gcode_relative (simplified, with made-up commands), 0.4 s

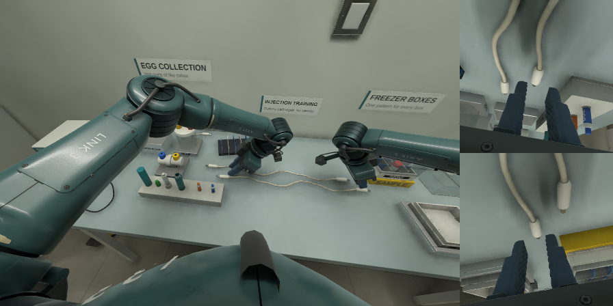R 477 -366 55, 3 -56 -83, 100 4 0, 23. L 477 47 52, 0 58 -81, -100 1 1, 23. Base. Camera 111 10 482, 72 9 -69, 12 -99 0

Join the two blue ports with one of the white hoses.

T1 G91 G1 X0.0 Y-21.0 Z-32.9 A-0.2 B0.1 C-2.5 S22.5
T2 G91 G1 X-1.3 Y18.8 Z-31.2 A-0.1 B-0.1 C1.3 S22.5
